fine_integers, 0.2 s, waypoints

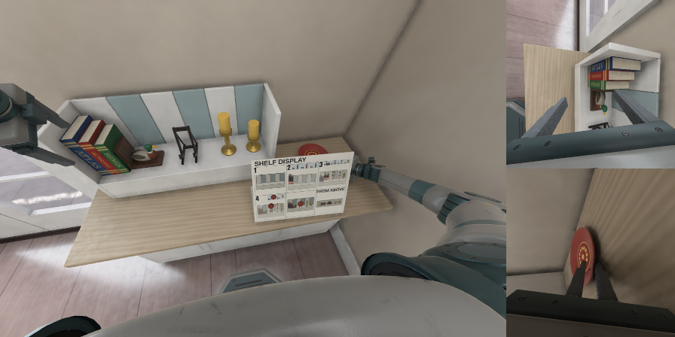R 662 -530 785, 76 44 -48, -42 -24 -88, 22. L 574 464 1180, 40 18 -90, 89 15 42, 112. Base. Camera 128 -13 1525, 60 -10 -79, -17 -99 0
66228,-52960,78529,-18507,10668,-6339,2153,57379,46424,118029,18338,22234,5896,11188,0,0,0

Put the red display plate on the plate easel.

66648,-52698,78334,-18510,10681,-6338,2169,57421,46491,117973,18334,22091,5765,11188,24,-44,5
